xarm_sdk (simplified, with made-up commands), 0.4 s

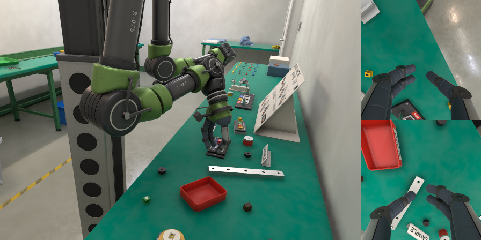R 279 -96 96, 0 1 -100, -55 84 1, 20, tips 0 -19 146, 12 18 147, -12 18 147. L 318 455 89, 0 0 -100, -59 81 0, 20, tips 0 19 146, 12 -18 147, -12 -18 147. Base. Camera 162 -800 490, 0 92 -40, 100 2 5
right.set_servo_cartesian([279.3, -96.2, 96.3, 179.2, 0.2, -146.9])
right.set_gripper_position(134)
right.move_thumb(0.0, -19.1, 145.5)
right.move_index(11.5, 18.0, 146.8)
right.move_middle(-11.5, 17.7, 146.6)
left.set_servo_cartesian([318.5, 455.2, 89.4, -180.0, -0.1, -144.1])
left.set_gripper_position(135)
left.move_thumb(0.0, 19.1, 145.7)
left.move_index(11.5, -18.0, 146.8)
left.move_middle(-11.5, -18.0, 146.8)
base.move(0.0, 0.0, 0.0)

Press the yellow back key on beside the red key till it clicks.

right.set_servo_cartesian([254.1, -185.0, 111.1, 179.6, 0.4, -167.2])
right.move_thumb(0.0, -19.4, 145.6)
right.move_index(11.5, 18.1, 147.1)
right.move_middle(-11.5, 17.8, 146.6)
left.set_servo_cartesian([318.6, 455.2, 89.1, -180.0, -0.1, -144.1])
left.set_gripper_position(138)
left.move_thumb(0.0, 19.4, 145.8)
left.move_index(11.5, -18.3, 146.9)
left.move_middle(-11.5, -18.3, 146.9)
